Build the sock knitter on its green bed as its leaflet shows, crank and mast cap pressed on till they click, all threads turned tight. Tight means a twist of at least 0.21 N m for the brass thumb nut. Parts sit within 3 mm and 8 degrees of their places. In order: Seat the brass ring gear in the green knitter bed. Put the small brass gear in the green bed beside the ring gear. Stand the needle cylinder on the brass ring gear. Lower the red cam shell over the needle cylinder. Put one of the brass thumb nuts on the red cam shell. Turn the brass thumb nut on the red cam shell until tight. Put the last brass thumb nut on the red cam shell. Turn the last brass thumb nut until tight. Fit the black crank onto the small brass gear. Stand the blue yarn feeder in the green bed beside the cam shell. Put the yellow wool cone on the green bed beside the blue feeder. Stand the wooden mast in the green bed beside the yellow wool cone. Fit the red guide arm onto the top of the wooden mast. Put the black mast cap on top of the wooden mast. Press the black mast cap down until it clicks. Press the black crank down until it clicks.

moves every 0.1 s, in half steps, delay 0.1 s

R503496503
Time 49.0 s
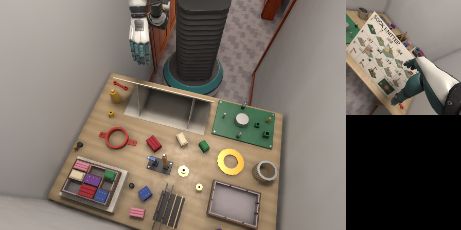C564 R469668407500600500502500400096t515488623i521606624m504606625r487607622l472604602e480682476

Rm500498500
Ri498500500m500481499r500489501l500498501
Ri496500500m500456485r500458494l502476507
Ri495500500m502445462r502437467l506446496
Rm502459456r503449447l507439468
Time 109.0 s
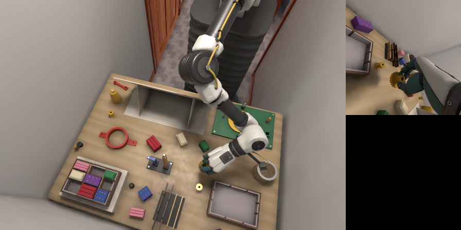C564 R532708296457589512433476430014t515531624i524561626m506558625r490543556l478542551e516626352

R596490566494474496500
R588492573496474492500
R583494581499474488500
R573494588503476488500
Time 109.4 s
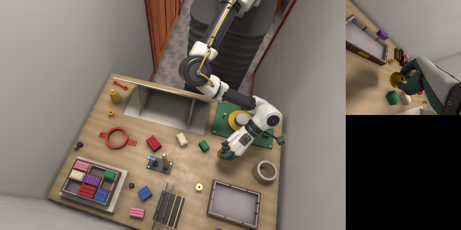C564 R552707309459591500446476419014t515531624i524561626m506558625r490543556l478542551e515642362

R565496594505476486500
R550496599507476486500
R538496606509476486500
R522496609511478489500
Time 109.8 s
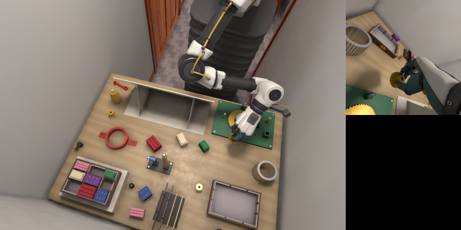C564 R564706329468595497459484410014t515531624i524561626m506558625r490543556l478542551e514655376

R508498613513478491500
R490500610516478495500
R474502603516478499500t502524491m499491496
R471514580514484503500
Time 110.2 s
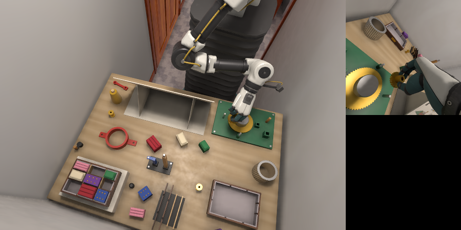C564 R564706351474596502473494404014t515531624i524561626m506558625r490543556l478542551e508662397

R477526553510490505500
R488534527506494504500
R497534510
R502522502
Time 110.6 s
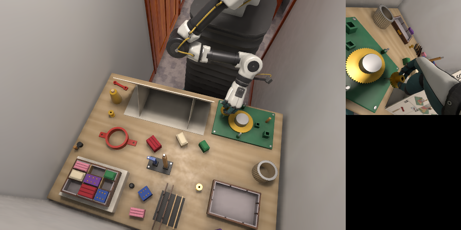C564 R559712361471596505480499402014t515531624i524561626m506558625r490543556l478542551e504662413

R504508500
hold
hold
hold
hold
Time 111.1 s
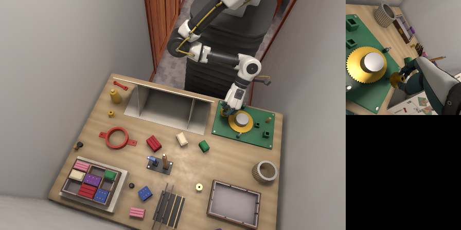C564 R559715361471596505480499402014t515531624i524561626m506558625r490543556l478542551e505663415

R502498500
R504500500
hold
hold
hold
